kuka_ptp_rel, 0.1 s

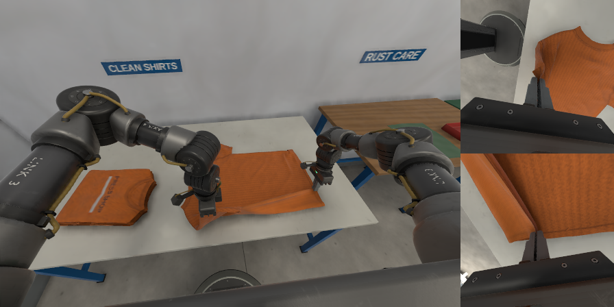R joints 75 39 -116 56 -66 14 -158, 495 -472 33, -24 0 -97, 97 -3 -24, 2. L joints 92 3 -107 118 -74 -6 116, 372 39 190, -1 0 -100, 100 4 -1, 3. Torso joints 853. Base. Head -6 48. Camera 129 -8 747, 67 -7 -74, -10 -99 0

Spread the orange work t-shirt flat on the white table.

R: PTP_REL {A1 0.83, A2 0.52, A3 0.05, A4 1.18, A5 -0.59, A6 -0.18, A7 0.41}
R: GRIP(0.0)
L: PTP_REL {A1 0.76, A2 0.11, A3 0.57, A4 0.49, A5 -0.21, A6 0.84, A7 0.40}
L: GRIP(2.1)
SET_torso({t1 -6.5})
